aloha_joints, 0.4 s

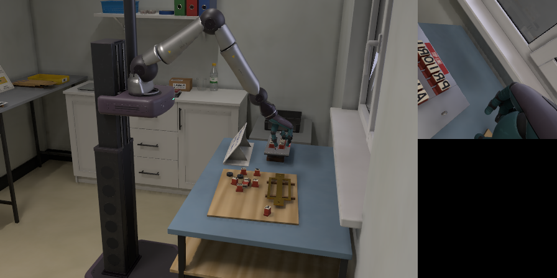R joints 1 56 8 92 -13 -4 -9, 645 77 116, 3 -10 -99, 93 36 -1, 20, tips 15 22 124, 15 71 125, 7 43 74, -10 40 65, -21 39 59. Torso joints 845. Base. Camera 750 -1660 750, -22 91 -34, 97 24 1
[0.012, 0.973, 0.133, 1.602, -0.228, -0.069, -0.148, 0.21, 0.015, 0.022, 0.124, 0.015, 0.071, 0.125, 0.007, 0.043, 0.074, -0.010, 0.040, 0.065, -0.021, 0.039, 0.059, 0.845, 0.000, 0.000, 0.000]

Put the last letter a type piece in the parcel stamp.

[0.682, 1.188, 0.713, 1.453, -0.655, 0.200, -0.624, 0.21, 0.015, 0.022, 0.124, 0.015, 0.071, 0.125, 0.007, 0.043, 0.073, -0.010, 0.040, 0.066, -0.021, 0.039, 0.059, 0.845, 0.000, 0.000, 0.000]
